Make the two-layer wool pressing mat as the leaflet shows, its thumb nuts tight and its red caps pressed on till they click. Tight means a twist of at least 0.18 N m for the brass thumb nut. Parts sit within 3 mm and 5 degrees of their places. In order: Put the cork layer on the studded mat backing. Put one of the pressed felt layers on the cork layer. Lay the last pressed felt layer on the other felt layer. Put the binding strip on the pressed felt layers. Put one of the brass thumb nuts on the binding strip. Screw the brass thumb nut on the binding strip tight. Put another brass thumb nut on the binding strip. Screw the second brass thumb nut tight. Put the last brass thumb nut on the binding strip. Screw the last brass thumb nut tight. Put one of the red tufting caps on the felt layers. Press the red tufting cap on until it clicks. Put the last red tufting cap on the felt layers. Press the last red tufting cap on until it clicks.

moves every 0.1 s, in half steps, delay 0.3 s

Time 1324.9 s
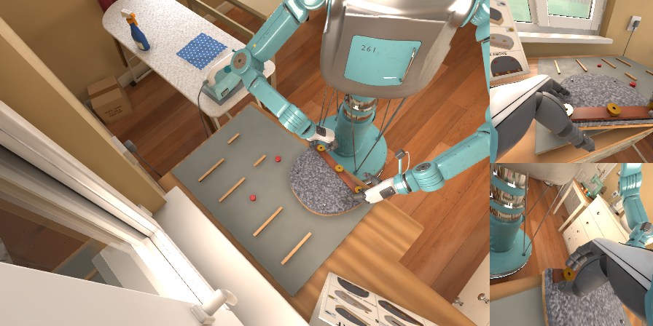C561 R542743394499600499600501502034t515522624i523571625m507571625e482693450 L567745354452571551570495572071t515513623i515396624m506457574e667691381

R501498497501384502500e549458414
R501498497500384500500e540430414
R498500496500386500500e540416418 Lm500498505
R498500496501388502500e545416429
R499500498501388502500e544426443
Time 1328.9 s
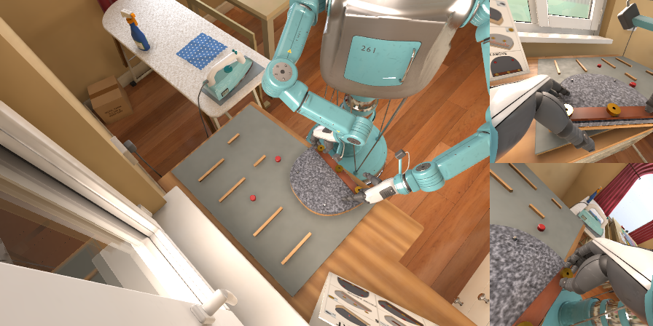C561 R543743394500600500433500575019t515529624i524563625m506563624e507668410 L567745354452571552570495572071t515513623i515396624m507457574e667692381

R498502501502612499500
R498502501502616499500e443514539
R501502502502616499500
R501502502502616499500
R501500502502616499500e426506569
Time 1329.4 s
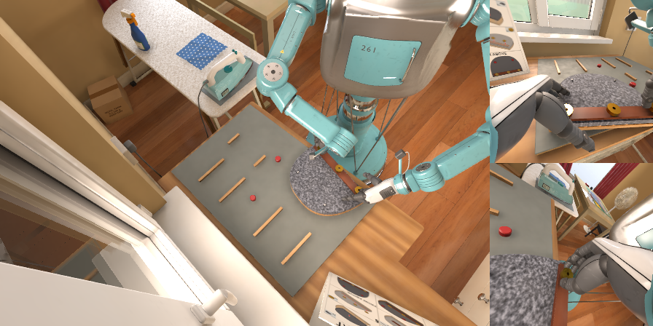C561 R542743394500600499496501600019t514529624i523562625m506563624e501671415 L567745354452571552570495572071t515513623i515396624m506457574e667692381

R501500502501616497500
R500502500501616497500e430496579
R500502500501614497500
R500500500502604499500
R500502500500596500500
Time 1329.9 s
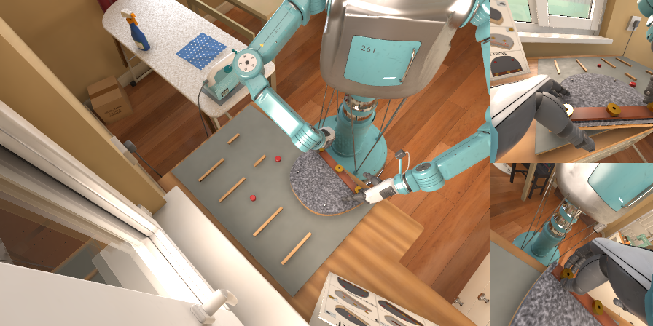C561 R542743394499600499584501554018t514529624i523562625m506563624e483673430 L567745354452571551570495572071t515513623i515396624m506457574e667692381

R500502500499590498500
R501500502500586496500e482520557
R503500501501584497500e495554562
R503502501500590500500t505518494m500493498e510582566
R502502499500600500500
